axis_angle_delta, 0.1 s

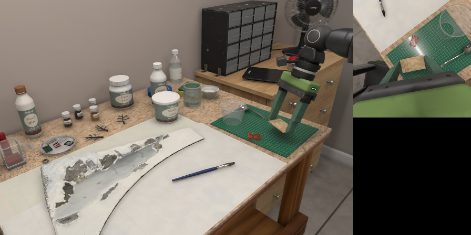R 413 421 54, -13 29 -95, 91 41 0, 74. Camera -362 663 482, 88 9 -47, 8 -100 -3

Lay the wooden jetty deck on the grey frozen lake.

position: -0.7 1.6 0.0; rotation: 0.00 0.00 -1.00 2.2; gripper: 6.9
